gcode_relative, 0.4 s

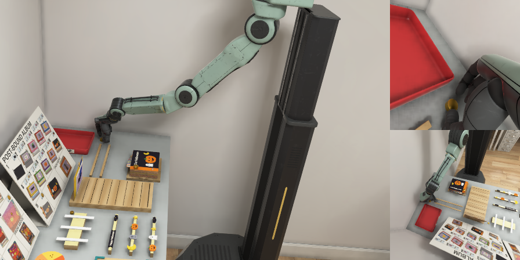R 685 -287 6, 1 -2 -100, 49 -87 2, 18, tips 22 31 129, 23 82 130, 8 53 89, -14 49 80. Base. Camera 451 1596 1071, -10 -88 -46, -99 5 12

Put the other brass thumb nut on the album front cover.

G91 G1 X0.0 Y0.0 Z-7.2 A0.0 B0.0 C0.0 S16.9
M100 (thumb) -0.2 2.1 0.0
